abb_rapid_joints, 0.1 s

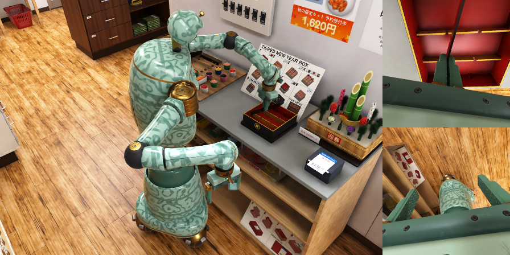R joints 105 134 -93 128 -130 114 -154, 165 -548 158, 1 0 -100, -94 -34 -1, 110. L joints 101 4 -106 72 125 -91 109, 524 -9 100, -1 0 -100, 26 -97 -1, 2. Torso joints 294. Base. Camera -39 -1273 1112, 10 76 -65, 99 -16 -4
T_ROB_R: MoveAbsJ [105.4,134.5,-93.1,127.6,-130.1,114.0,-154.2], vmax, fine, tool0;
T_ROB_R: g_MoveTo 110.0;
T_ROB_L: MoveAbsJ [101.3,4.3,-106.0,72.5,124.6,-90.7,108.6], vmax, fine, tool0;
T_ROB_L: g_MoveTo 2.1;
Set_torso [293.7];
Set_base [0.0,0.0,0.0];

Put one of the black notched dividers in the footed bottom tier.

T_ROB_L: MoveAbsJ [100.0,3.9,-106.8,71.2,122.6,-88.7,110.7], vmax, fine, tool0;
T_ROB_L: g_MoveTo 0.0;
Set_base [0.1,0.1,0.0];
